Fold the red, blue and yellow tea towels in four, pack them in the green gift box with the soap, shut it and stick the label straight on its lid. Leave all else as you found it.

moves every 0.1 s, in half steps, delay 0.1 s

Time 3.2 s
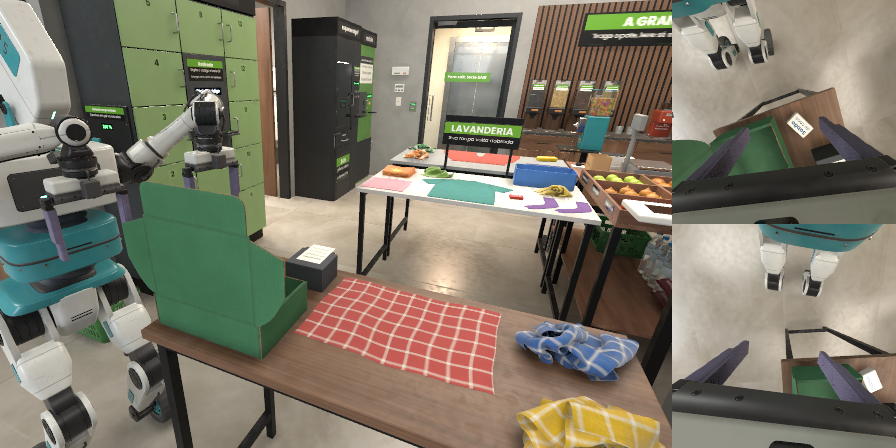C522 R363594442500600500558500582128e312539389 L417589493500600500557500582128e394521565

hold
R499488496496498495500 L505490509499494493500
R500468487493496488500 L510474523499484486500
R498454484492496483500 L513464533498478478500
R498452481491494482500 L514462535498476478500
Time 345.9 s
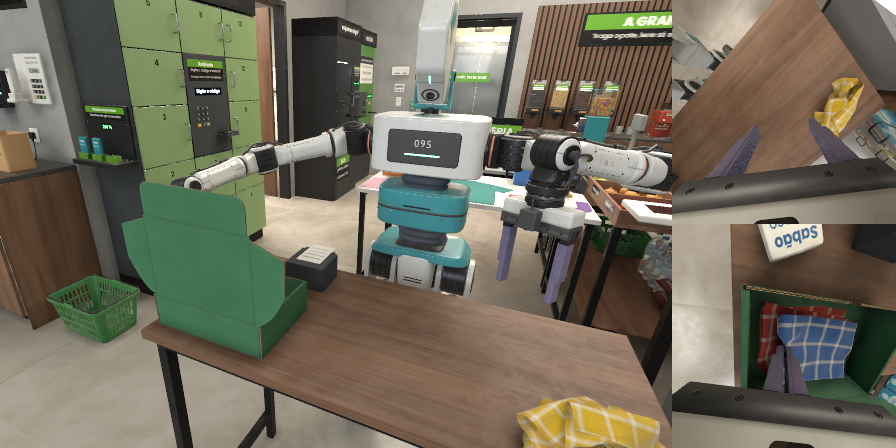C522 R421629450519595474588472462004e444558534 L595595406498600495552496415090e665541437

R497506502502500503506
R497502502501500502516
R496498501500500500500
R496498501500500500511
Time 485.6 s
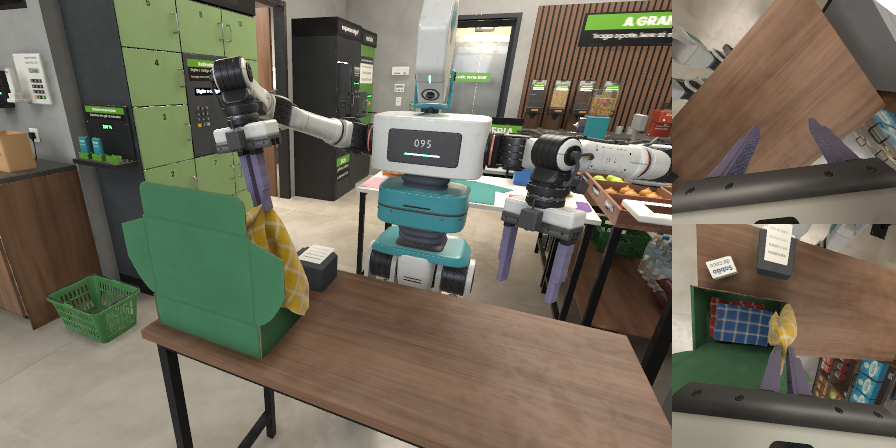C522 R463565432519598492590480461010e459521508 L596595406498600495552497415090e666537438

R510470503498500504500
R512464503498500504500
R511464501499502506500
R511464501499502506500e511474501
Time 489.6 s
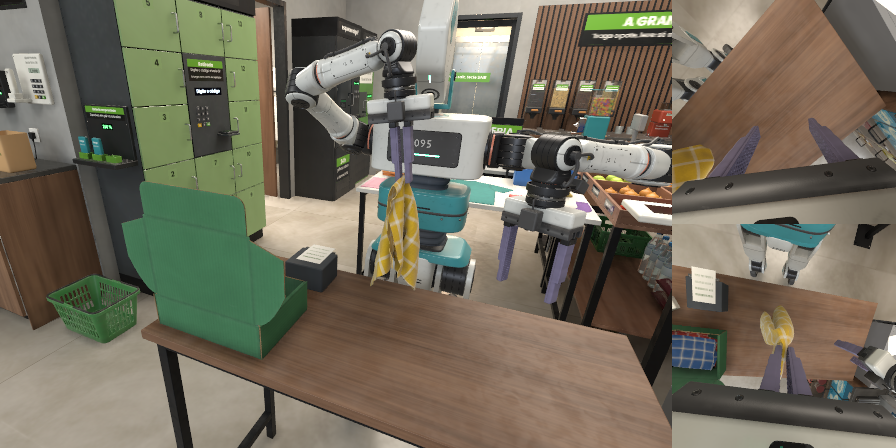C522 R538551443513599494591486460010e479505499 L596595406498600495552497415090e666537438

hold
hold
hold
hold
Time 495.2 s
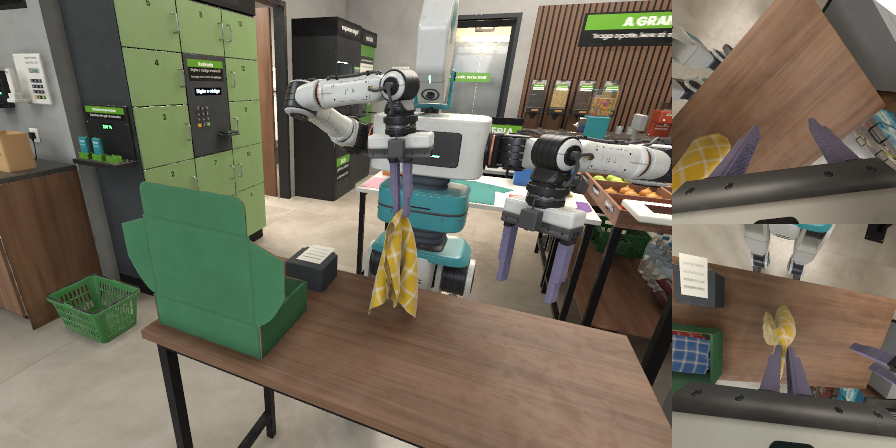C522 R538570439509599495591490461010e479512495 L596595406498600495552497415090e666537438

R492534476495500504500e505506493
R492532476495502504500
R490534475494502505500
R492532473494500505500
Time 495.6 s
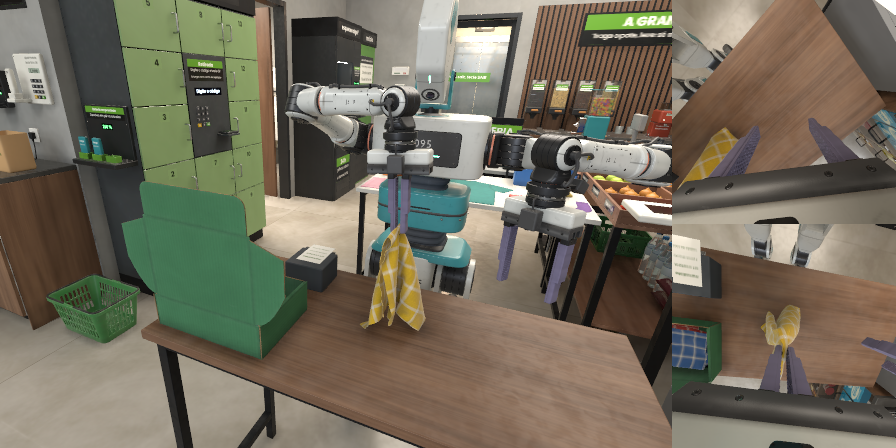C522 R536578432505599491591492460010e480515493 L596595406498600495552497415090e666537438

R492532476495500504500
R492534476495500504500
R492534476495500504500
R492532476495502507500
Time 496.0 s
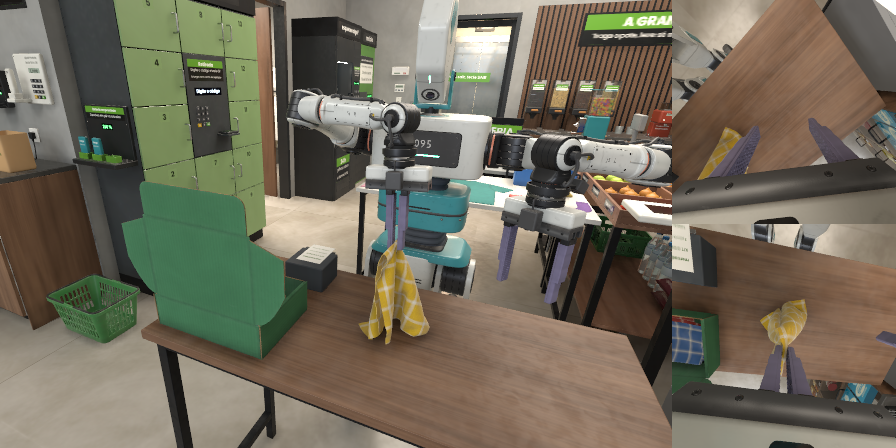C522 R534585428502599488592493461010e481517491 L596595406498600495552497415090e666537438

R490532475495502507500
R489530470494500505500
R488530469494500505500
R485530468494500505500
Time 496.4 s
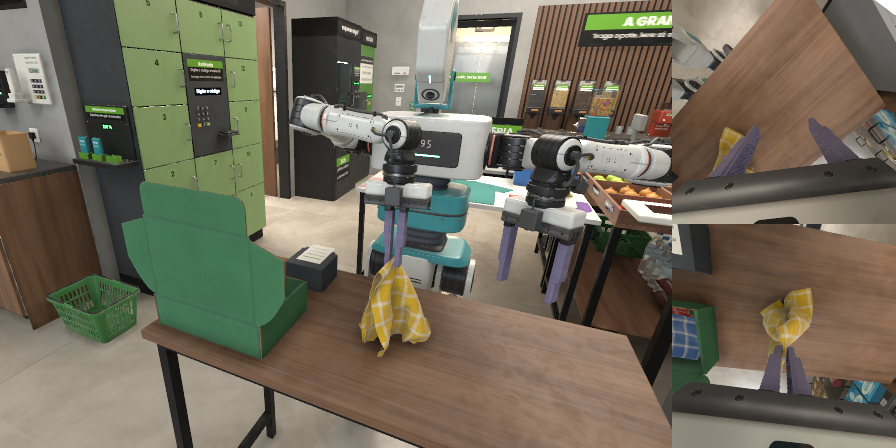C522 R532592421498599484592496460010e483521488 L596595406498600495552497415090e666537438

R487530467494500505500e509510493
R487530467494500505500e513512490
R487530467494500505500e509514493
R484530467494500505500
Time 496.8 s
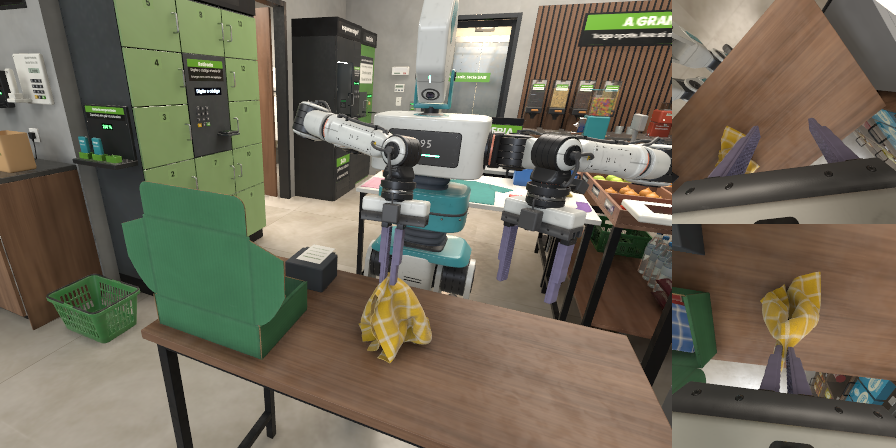C522 R529599414494598480592497460010e485524486 L596595406498600495552497415090e666537438

R485528468494500505500
R485528468492500506500
R487530467491500505500
R487530467492500503500
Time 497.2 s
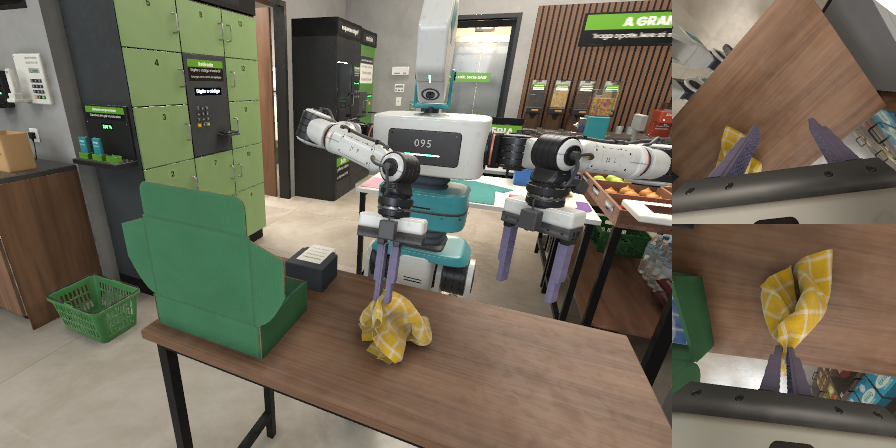C522 R525606406490596474592499460010e488529484 L596595406498600495552497415090e666537438

R485528468494500505500
R487524470494500505500
R489520470494500502500
R489518473494500502500
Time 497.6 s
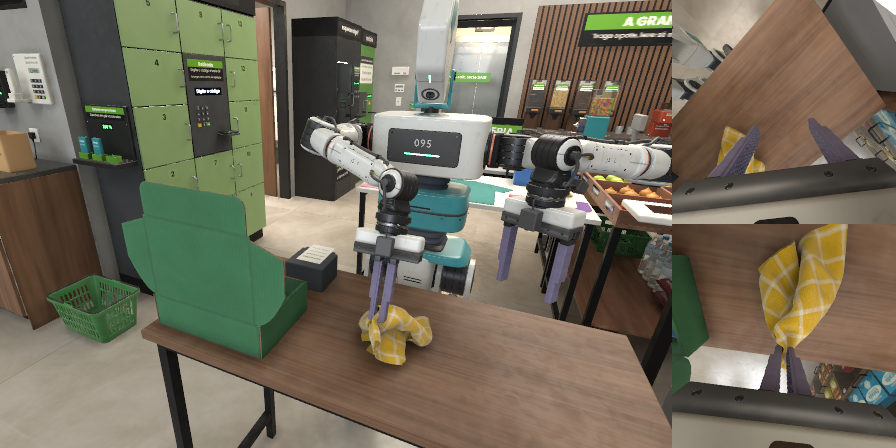C522 R523611400487595471592500461010e491533482 L596595406498600495552497415090e666537438

R487518474494500502500
R489518473494500502500
R489516473494500502500
R489516473494500502500e515512493
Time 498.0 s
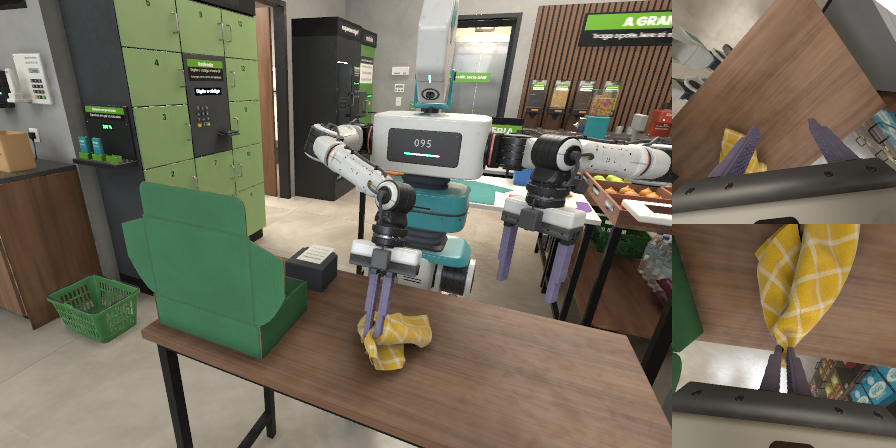C522 R520615394486593467592500461010e493537481 L596595406498600495552497415090e666537438

R487518474495500504500e518514494
R489518473494500502500e516514495
R489518476494500502500
R493510485
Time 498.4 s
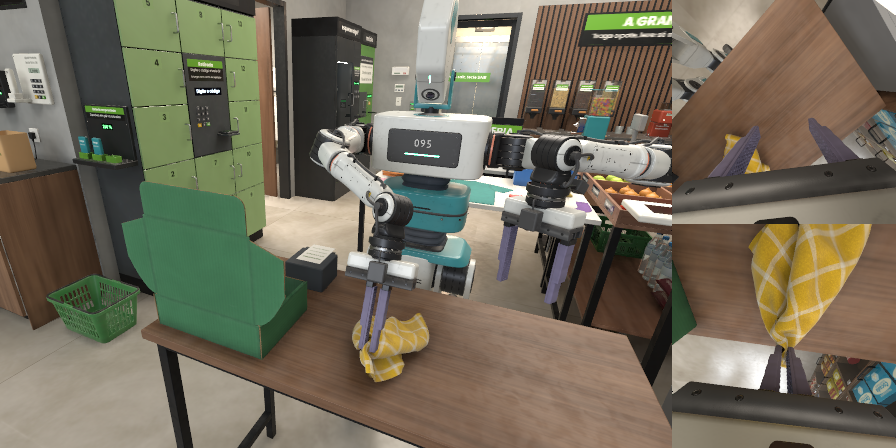C522 R517620388484592463592500461010e498541479 L596595406498600495552497415090e666537438

hold
hold
hold
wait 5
R494500505 L487504513502506499495
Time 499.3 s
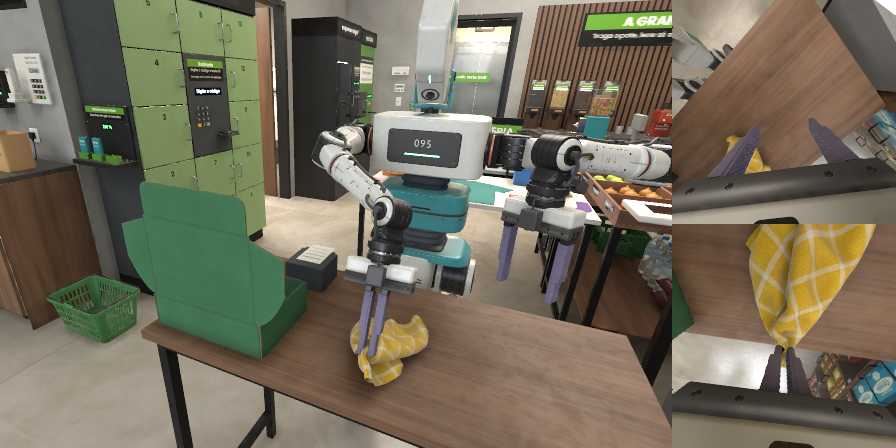C522 R517620387484591463592500461010e498541479 L596595406498600495552497415090e666537438

R487500510503498500500 L476510524503512498490
R483500514503496500500 L469512529502516499500
R485498514503496500500 L469512529503516500493
R485498514 L472510529503514500500
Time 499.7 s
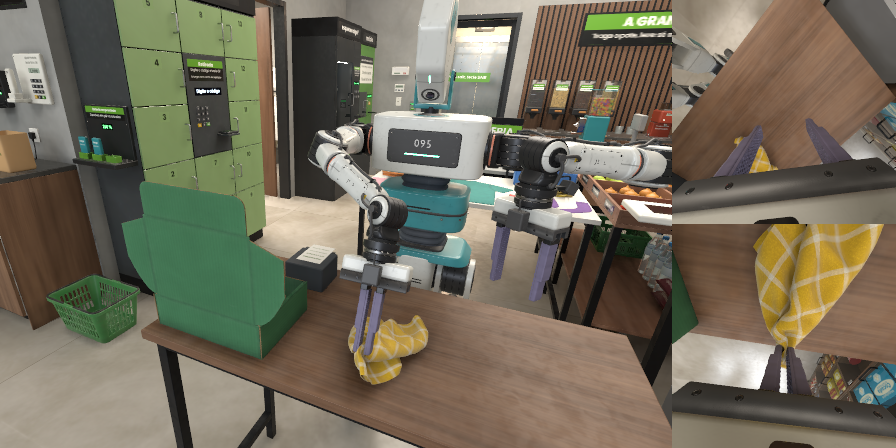C522 R514620389484592463593501462010e494540481 L591597411498600496544497410075e662538435

R485500514503498500500 L472510529502514499495
R485500514503496500500 L472512529502516499500
R485500514503496500500 L472512529503516498495
R485500514501496502500 L471510528504514499500
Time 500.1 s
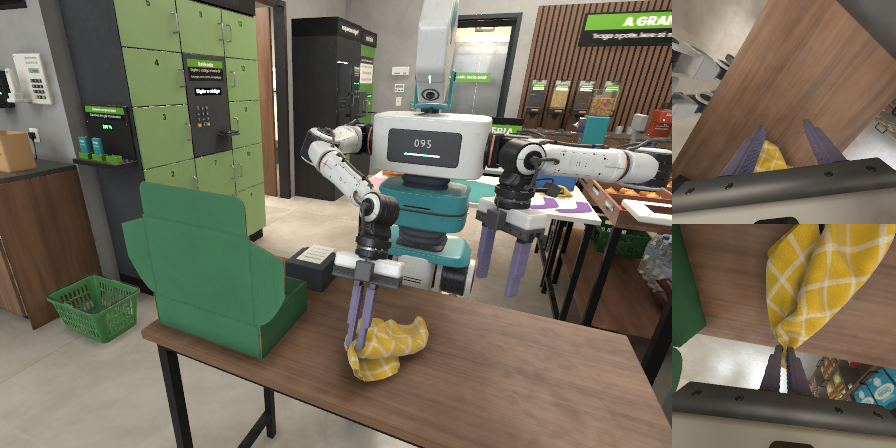C522 R511620392485592465593502465010e489539482 L584599417499600498533498406065e657539433

R485500514501496502500 L471512528503514500495
R484500512503498500500 L472512529502516499500
R485500514503498500500 L472512529502516499500e475494491
R487500515503496500500 L470518523501514502500e477498493
